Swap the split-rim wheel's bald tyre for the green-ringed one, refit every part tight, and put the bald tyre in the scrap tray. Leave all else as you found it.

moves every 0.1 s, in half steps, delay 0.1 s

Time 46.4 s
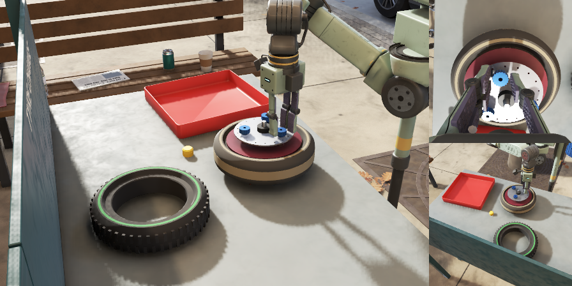C529 R532632506500600500421500438028e553589592

R500500500500380500500
R500500500500378500500e481530493
R500500500500378500492e498504500
R500500500500380500500e504494501
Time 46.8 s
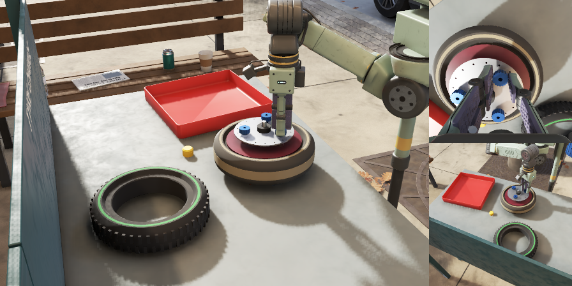C529 R532632506500600500495500400023e546599591

R500500500500380500500e500502502
R500500500500380500500e496506499
R500500500500376500500e500500500
R500500500500376500500e500500500
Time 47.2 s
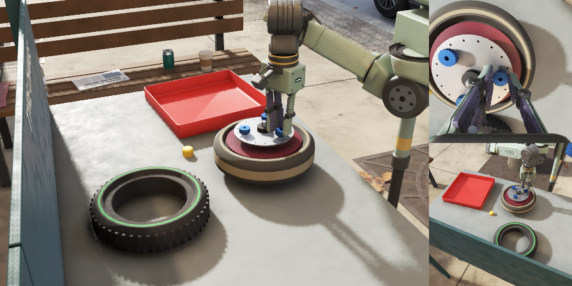C529 R532632506500600500574500433023e546599591

R500500500500378500500e502496500
R500500500500378500500e500500500
R500500500500378500500e502498500
R500500500500378500500e500500500
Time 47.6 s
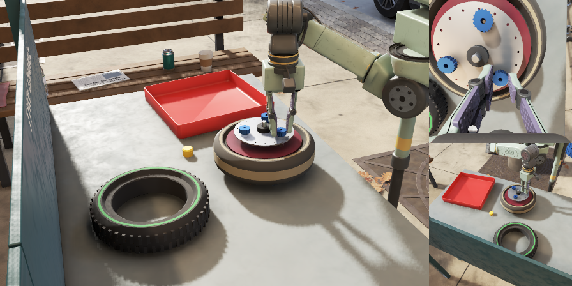C529 R532632506500600500599500517023e546599591

R500500500500378500500e496506499
R500500500500378500500e498502500
R500500500500378500500e502498500
R500500500500378500500e504494501
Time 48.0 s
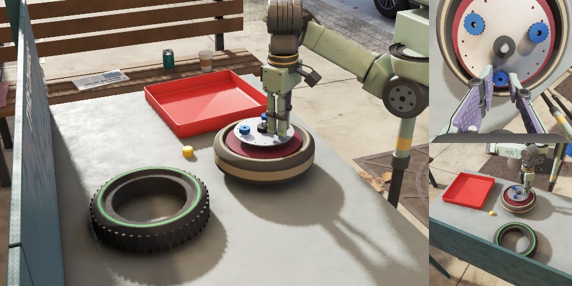C529 R532632506500600500549500587023e546599591

R500500500500380500500e500500500
R500500500500376500500e500500500
R500500500500376500500e500500500
R500502500500380500500e494510499
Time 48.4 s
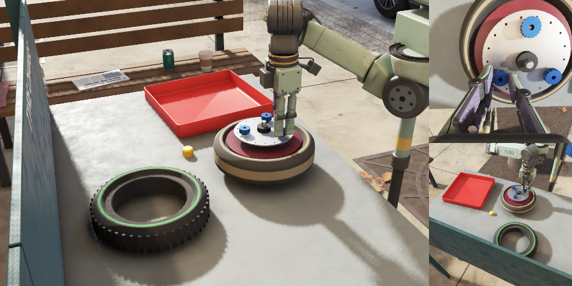C529 R532631506500600500461500592023e546599591

R500502500500386500500
R500502500500430500500
R500502500500470500500
hold
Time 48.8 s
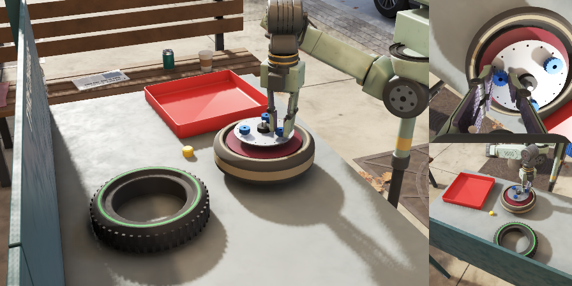C529 R532631506500600500409500541023e544603590

hold
R500500500500552500510e519468508
R500498500500602500508
R502498500500620500500
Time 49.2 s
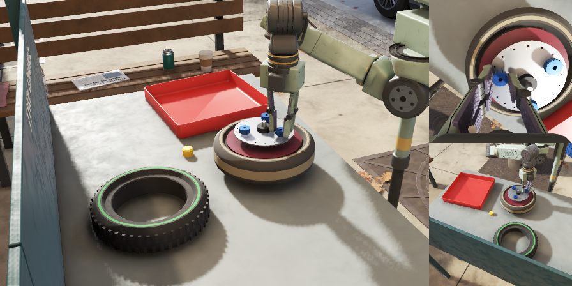C529 R532632506500600500414500552025e545601590

R500498500500620500500e541438510
R500500500498620500500e531456507
R500498500498620500500e509488504
R500500500500624500500e504496501
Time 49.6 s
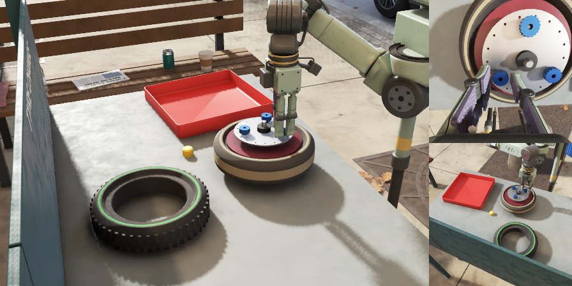C529 R532631506500600500485500599031e552589592

R500500500500622500500e502496499
R500500500500624500500e500502500
R500500500500622500500e498504501
R500502500500620500500e498504500
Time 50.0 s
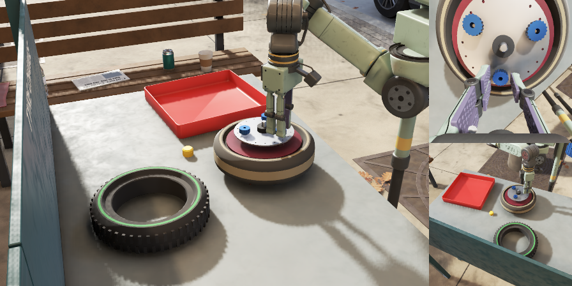C529 R532631506500600500569500572031e553589592

R500500500500620500500e503496503
R500500500500620500500e502496500
R500500500500622500500e496504499
R500500500500624500500e494510501
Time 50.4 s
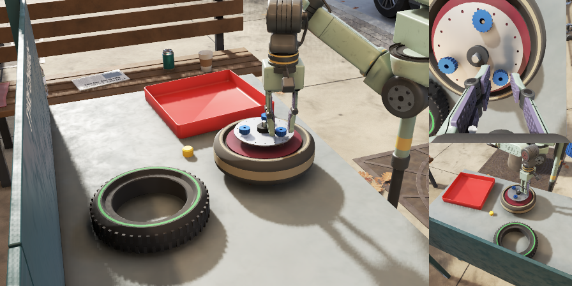C529 R532631506500600500600500492031e553588592

R500500500500622500500e500500500
R500500500500622500500e502496500
R500500500500622500500e501500502
R500500500500624500500e500502500
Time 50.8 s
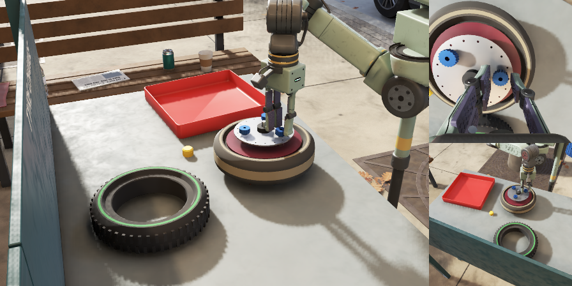C529 R532631506500600500565500424031e553589592

R500500500500622500500e498504500
R500500500500620500500e502496500
R500502500500622500500e502498500
R500502500500622500500e498504500
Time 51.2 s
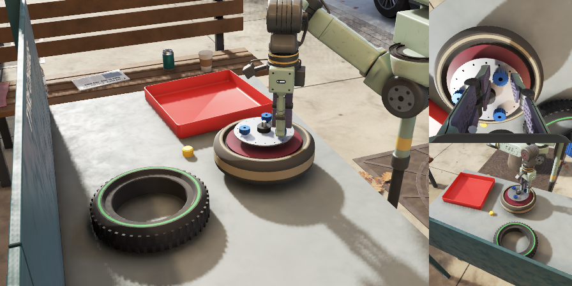C529 R532631506500600500481500402031e553589592

R500502500500606500486e504494501
R500500500500522500500
R500500500500432500500
R500500500500386500500
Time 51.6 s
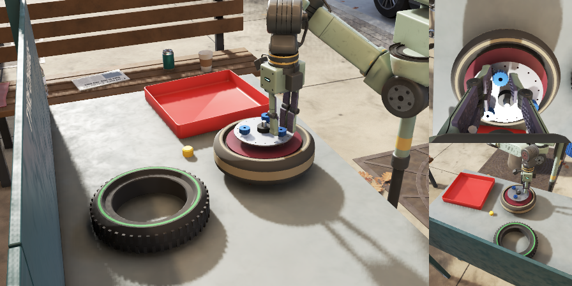C529 R532632506499600500421500439024e553589592

R502500500500376500500
R502500500500378500492e481530493
R500500500500378500500e499502498
R500500500500380500500e504494501
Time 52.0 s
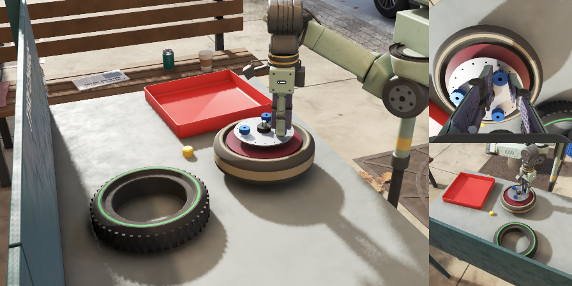C529 R532632506500600500496500400023e546599591

R500500500500380500500e498504500
R500500500500378500500e497504497
R500500500500380500500e500500500
R500500500500378500500e505492503
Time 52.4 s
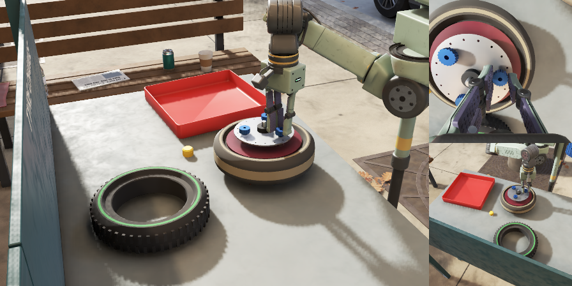C529 R532631506500600500575500434023e546599591

R500500500500380500500e502496500
R500500500500376500500e498504500
R500500500500380500500e500502502
R500500500500378500500e500502502
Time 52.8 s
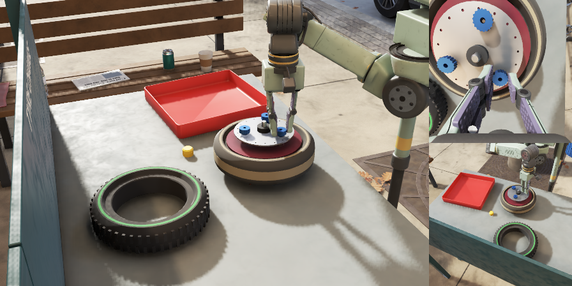C529 R532631506500600500599500517023e547598591

R498500500500378502500e496506499
R498500500500376500500e498504500
R498500500500378500500e505492503
R498500500500380502500e503496503
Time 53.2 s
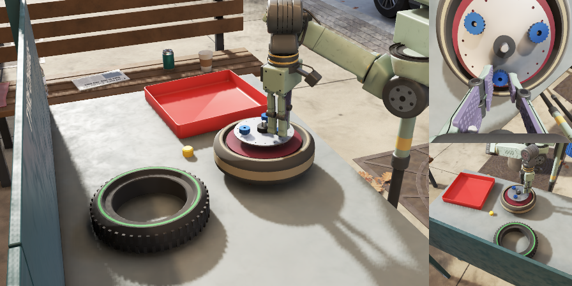C529 R532631506500600500548500588023e546599591

R500500498500380502500e496506499
R500500498500376500500e498502500
R500500498500378500500e502498500
R500500498500378500500e494510499
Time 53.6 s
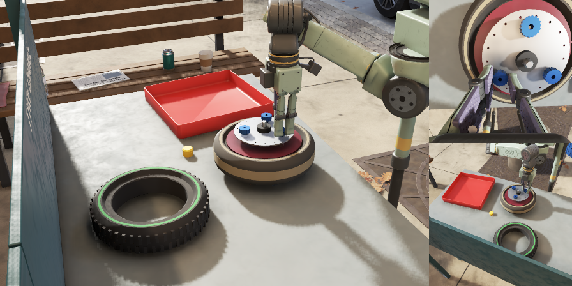C529 R532631506500600500462500592023e546599591

R500500498500386500500
R500500498500426500500
R500500498500472500500
hold
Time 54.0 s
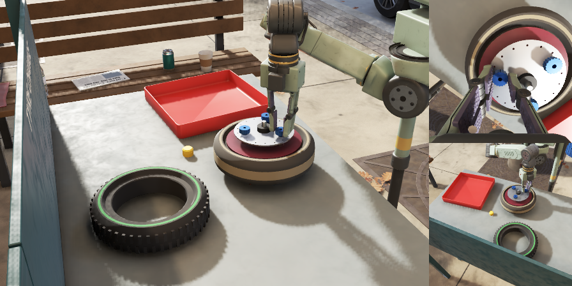C529 R532631506500600500409499541023e544603590

hold
R500500498498550500510e519470508
R500500498498600500508
R500498500500620500500
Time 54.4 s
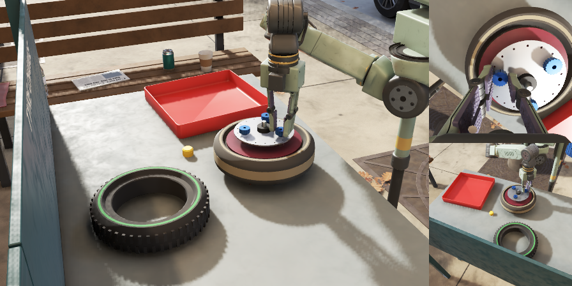C529 R532631506500600500414500551024e545601590

R500498500500624500500e543434510
R500500500500624500500e531454507
R502500500498620500500e510488502
R500500500498620500500e503496503
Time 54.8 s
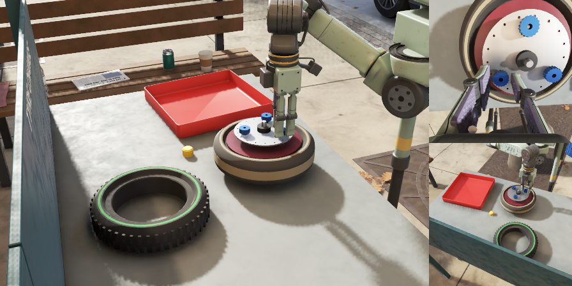C529 R532631506499600500487500599033e552589592

R500500502500624500500e502498500
R500500500500624500500e498502500
R500500500498622500500e498504500
R500500500498620500500e498502500
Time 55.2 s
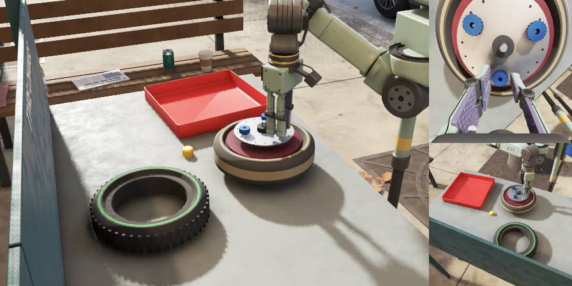C529 R532631506500600500560500580031e553589592

R500500500500622500500e502496500
R500500500500620500500e502496499
R500500500500622500500e498504500
R500500500500624500500e498502500
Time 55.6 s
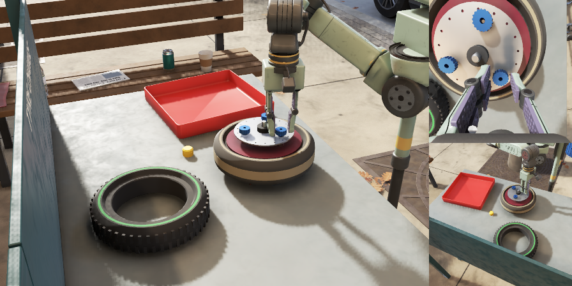C529 R532631506499600500600501493031e553589592

R500500500500622500500e500500500
R500500500500620500500e504496501
R500500500498620500500e502500500
R500500500498622500500e496506501
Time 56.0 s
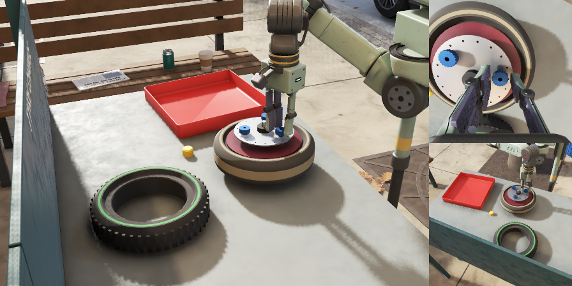C529 R532631506500600500556500417031e553589592

R500500500500622500500e500500500
R500500500500622498500e502496499
R500500500500622500500e500498500
R500502500500622500500e498502500
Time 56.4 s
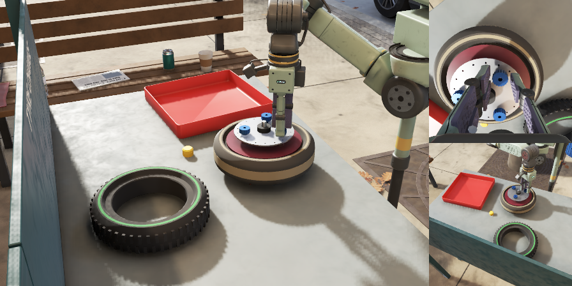C529 R532631506500600500481500402031e553589592

R500502500500606500486e504494501
R500500500500524500500
R500498500500432500500
R500500500500386500500
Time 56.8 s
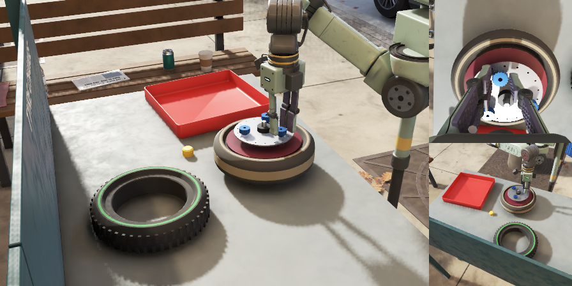C529 R532631506499600500420499439024e553589592

R500500500500376500500e469550493
R500500500500378500492e481530493
R500500500500378500500e492514498
R500500500500378500500e500500500
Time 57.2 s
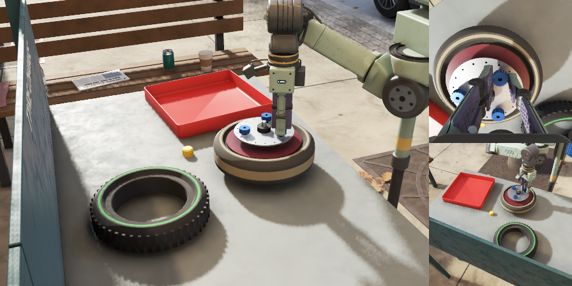C529 R532631506500600500495500400023e547598591

R500500500500380500500e500500500
R500500500500380500500e500500500
R500500500500380500500e502496500
R500500500500376500500e504494501
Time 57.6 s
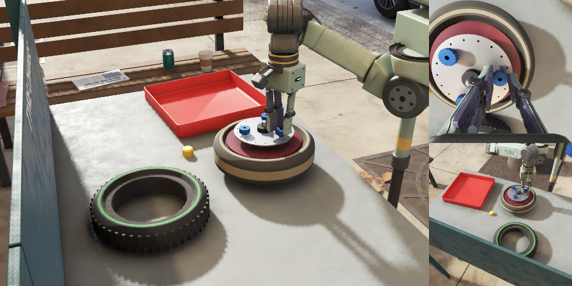C529 R532631506500600500574500433023e546599591

R500500500500378500500e500500500
R498500500500380500500e496506499
R498500500500380500500e498502500
R498500500500378500500e503494503
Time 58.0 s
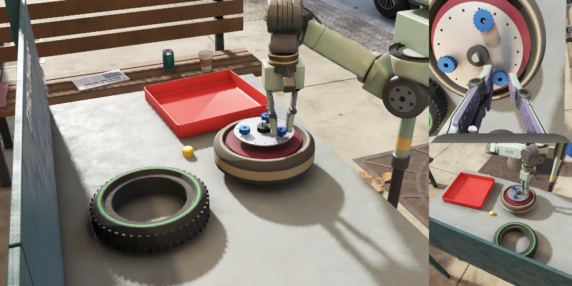C529 R532631506500600500599500517023e546599591

R498500500500380500500e502496500
R500500500500376502500e498504500
R500500498500376500500e500500500
R500500498500380500500e500500500
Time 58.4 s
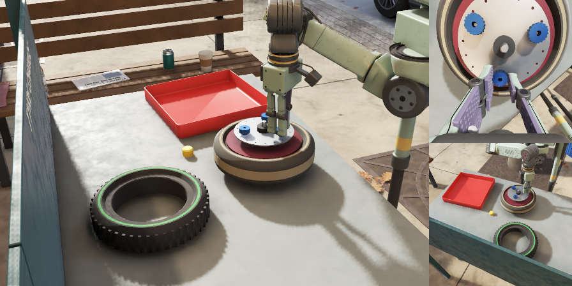C529 R532631506500600500547500588023e546598591

R500500498498380500500e496508499
R500500498500378500500e498504500
R500500498500378500500e504494501
R500500498500376500500e494510499
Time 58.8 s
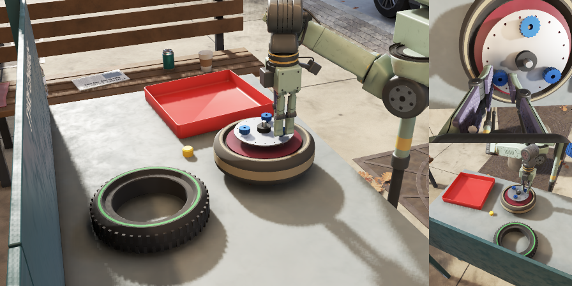C529 R532631506500600500462500593023e546599591

R500500498500388500500
R500500498500426500500
hold
R500502498500496500500
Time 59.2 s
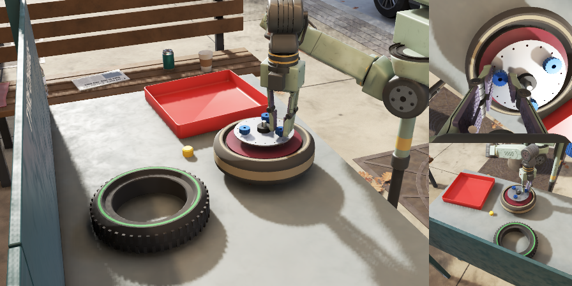C529 R532631506500600500409500541023e543603589

hold
R500502500498508500510
R500500500498550500508e518472510
R502500500500596500500
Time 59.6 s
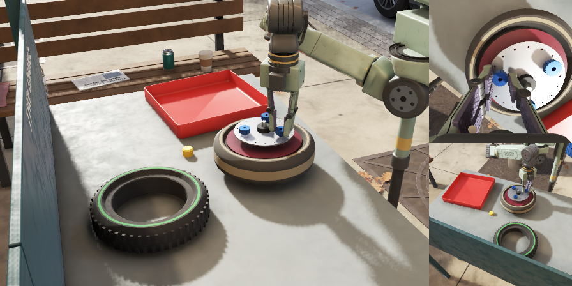C529 R532631506500600500409500541024e543604590

R502498500500618500500
R500500500500622500500e541436510
R500500500500622500500e528458505
R500500500498624500500e516478502
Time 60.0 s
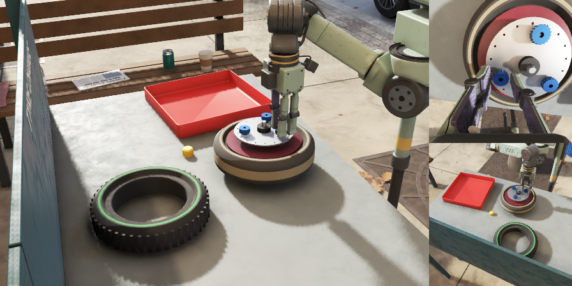C529 R532631506500600500464500593031e551592592

R500500500498620500500e505494503
R500500500498622500500e502498500
R500500500500620500500e498504500
R500500500500622500500e496506499
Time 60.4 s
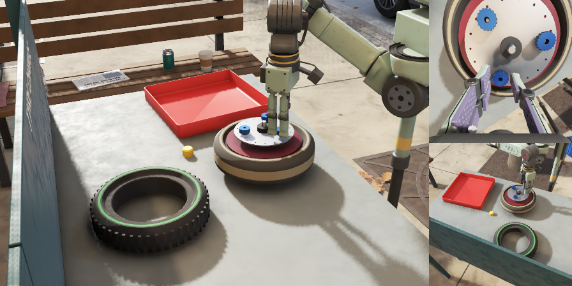C529 R532631506500600500541500591031e553589592

R500500500500622500500e502496500
R500500500500620500500e503496503
R500500500500622500500e498502500
R500500500498622500500e498504500
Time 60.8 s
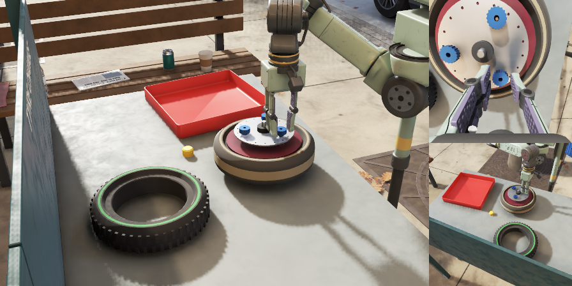C529 R532631506500600500597500525031e553588592

R500500500498620500500e500502502
R500500500500622500500e504496501
R500500500500624500500e502496499
R500500500500622500500e498504500
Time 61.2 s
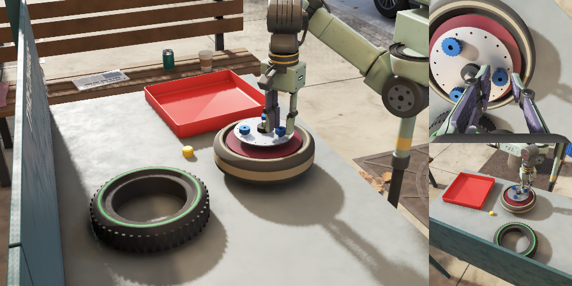C529 R532631506500600500573500431031e553589592

R500500500500620500500e498502500
R500500500500622498500e500500500
R500500500500622500500e500500500
R500500500500620500500e498502501
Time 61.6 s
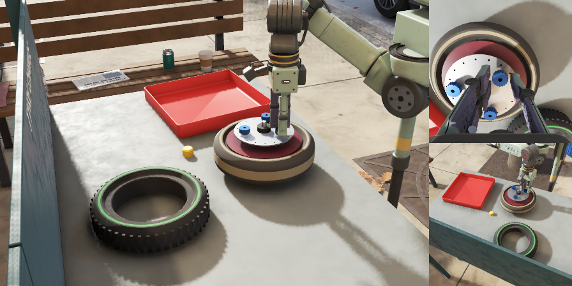C529 R532631506500600500503500400031e553589592

R500500500500622500500e498502500
R500500500500604500486e504494501
R500500500500524500500
R500500500500432500500
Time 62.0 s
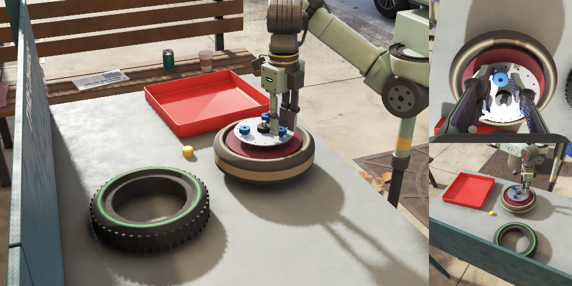C529 R532631506500600500420500440030e553588592

R500500500500386500500e459562490
R500500500500380500500e471546493
R500500500500378500500e483528494
R500500500500376500492e494510499
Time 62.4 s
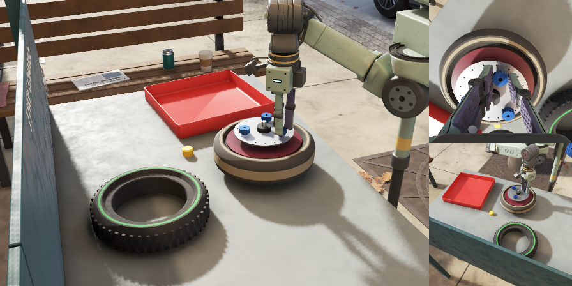C529 R532631506500600500472500404023e547597591

R500500500500376500500e500500500
R500500500500378500500e506490501
R500500500500378500500e500500500
R500498500500380500500e498502500
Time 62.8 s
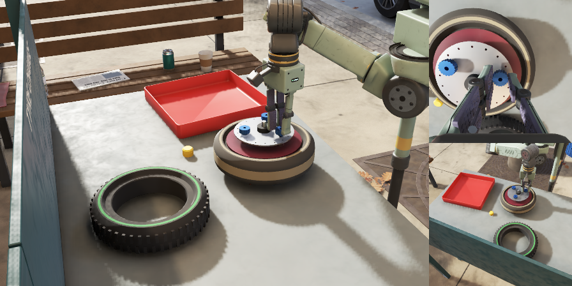C529 R532631506500600500559500419023e547598591

R500498500500378500500e500500500
R500498500500380500500e498504500
R500496500500376500500e500500500
R500496500500376500500e502494500
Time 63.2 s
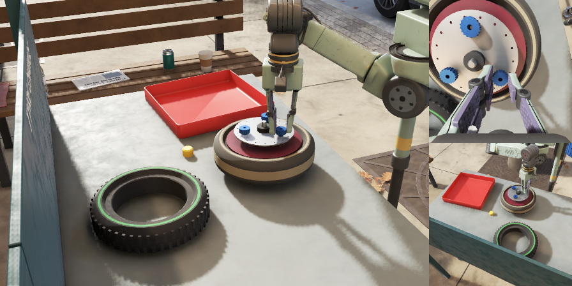C529 R532631506500600500600500494023e546599591

R500496500500376500500e504492501
R500494500500380500500e500500500
R500494500500380500500e497504497
R500494498500376500500e499500498
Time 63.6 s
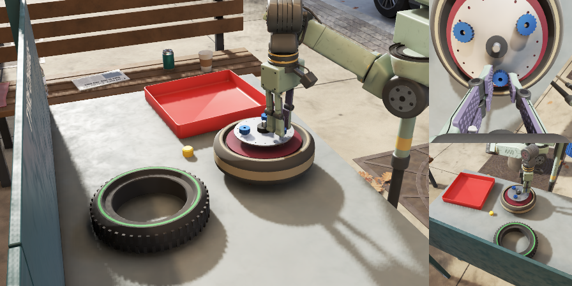C529 R532631506500600500567500574023e547598591

R500494498500378500500e505490503
R500494500500378500500e502496500
R500494500500378500500e498502500
R500496500500380500500e500500500
